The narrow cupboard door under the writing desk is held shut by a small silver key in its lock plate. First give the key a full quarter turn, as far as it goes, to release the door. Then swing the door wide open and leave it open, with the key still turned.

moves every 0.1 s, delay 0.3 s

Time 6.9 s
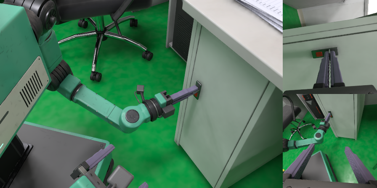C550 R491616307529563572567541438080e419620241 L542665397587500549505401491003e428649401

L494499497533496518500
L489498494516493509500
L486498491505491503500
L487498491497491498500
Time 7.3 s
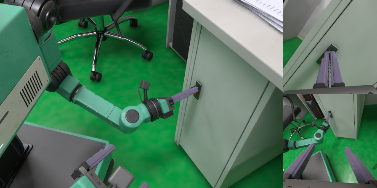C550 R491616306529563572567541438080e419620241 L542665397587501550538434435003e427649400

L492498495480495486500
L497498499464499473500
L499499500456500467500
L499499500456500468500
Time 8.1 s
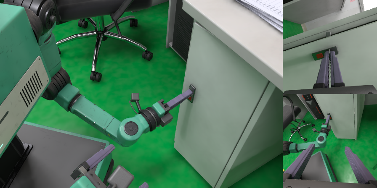C550 R491616306529563572567541438080e419620241 L536665393580500561509401488003e428650393

L480499477499507499500
L476499468499510499500
L476499460499514499500
L478499454499517499500
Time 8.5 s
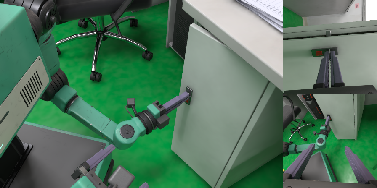C550 R491616306529563572567541438080e419620241 L533665389580500560500400501003e427650392

L482499450499518499500
L486499451499518499500
L491499456499517499500
L495499463499515500500
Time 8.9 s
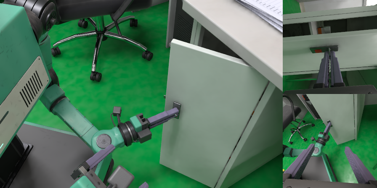C550 R491616306529563572567541438080e419620241 L524665371590500543500400500003e419649394

L498499471499512500500
L499499480499509500514
L499499489499506500500
hold
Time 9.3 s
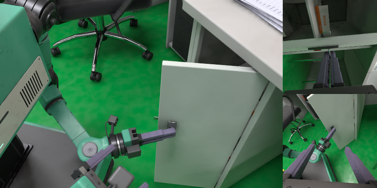C550 R491616306529563572567541438080e419620241 L521665354597500523500400500003e419649395

hold
hold
hold
L500500501
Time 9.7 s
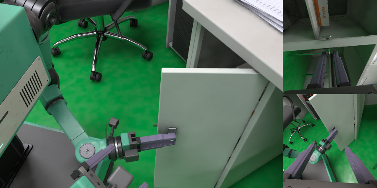C550 R491616306529563572567541438080e419620241 L521665350599500517500400501017e419649396

L498500500500500500540
L492500499500502500540
L483499497501506500540
L473499497501509500540
L467499500500511499523
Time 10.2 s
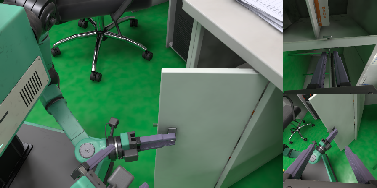C550 R491616306529563572567541438080e419620241 L520665350599500516500400501022e419649396

L468500510500514499500
L474500520500516500500
L486500530500515500500
L499499535500513499500
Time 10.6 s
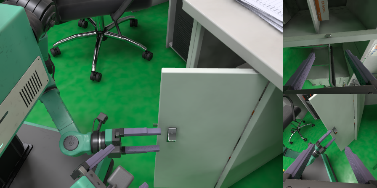C550 R491616306529563572567541438080e419620241 L509665350600500502500400500080e414645406

L514499528500512499500
L525499517500510499500
L526499503500509500500
L520499492500508500500
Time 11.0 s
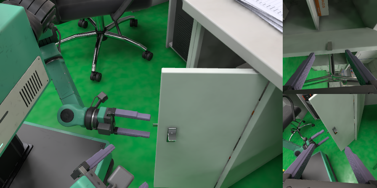C550 R491616307529563572567541438080e419620241 L504665362598500480500400500080e417633430

L512499482500506500500
L505499475500504500500
L501499468500503500500e497519481
L501499463500504500500e497520478
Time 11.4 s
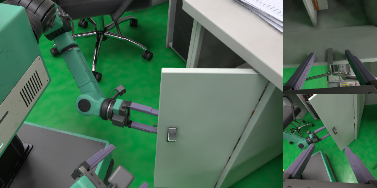C550 R491616307529563572567541438080e419620241 L514665362594500467500400500080e428629437

L503499460500505500500
L506499459501505500500
L509500462500505500500
L511500465500505500500
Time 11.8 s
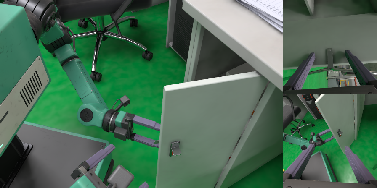C550 R491616307529563572567541438080e419620241 L516665348593500462500400500080e428636430

L512500470500504500500
L512499475500503500500
L510499480500503501500
L508499485
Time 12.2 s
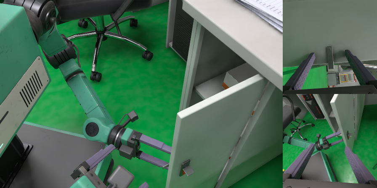C550 R491616306529563572567541438080e419620241 L520665332590499456499400500080e432643419

L506499491500502500500
L504499495
L501500498
hold
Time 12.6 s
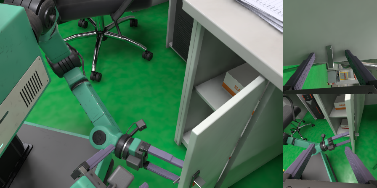C550 R491616306529563572567541438080e419620241 L524665324588500453500400500080e436646412

hold
hold
hold
hold
